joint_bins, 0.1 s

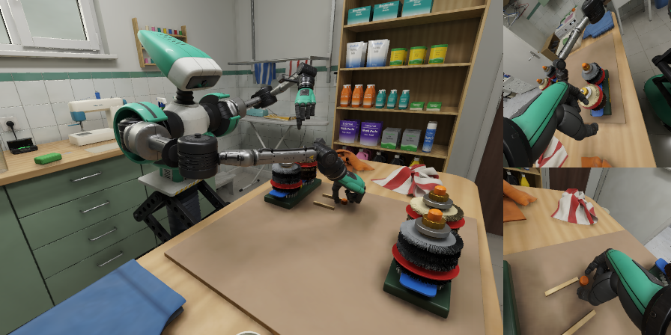R joints 96 17 -93 62 95 -45 19, 646 52 27, -15 26 -95, 87 50 0, 19, tips 15 23 124, 15 70 125, 6 44 74, -10 40 66, -21 39 60. L joints 128 72 -94 108 128 -79 -35, 432 220 228, 0 0 -100, -26 96 0, 28, tips 15 -17 124, 15 -76 125, 6 -44 74, -10 -41 66, -22 -39 60. Torso joints 216. Base. Camera 734 -709 413, -46 82 -35, 88 48 -3

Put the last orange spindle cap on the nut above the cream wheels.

128 128 128 128 128 128 128 33 128 130 128 128 126 128 128 128 128 128 128 128 128 128 128 128 128 128 128 128 128 128 75 128 128 128 128 128 128 128 128 128 128 128 128 128 128 128 128 128 128 128
